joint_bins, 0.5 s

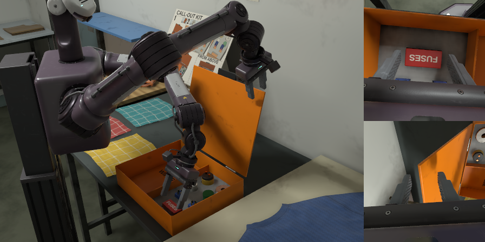R joints 135 28 -121 77 -65 41 29, 609 -133 1148, 23 30 -93, -85 -40 -34, 44. L joints 88 -15 -105 74 -63 27 -153, 305 -204 840, -42 -20 -89, -43 91 0, 78. Torso joints 683. Base. Camera 175 -1244 1646, 15 88 -45, 98 -20 -6

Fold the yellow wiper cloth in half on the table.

148 129 121 125 109 146 105 115 133 166 156 186 119 92 197 173 128 128 128 128
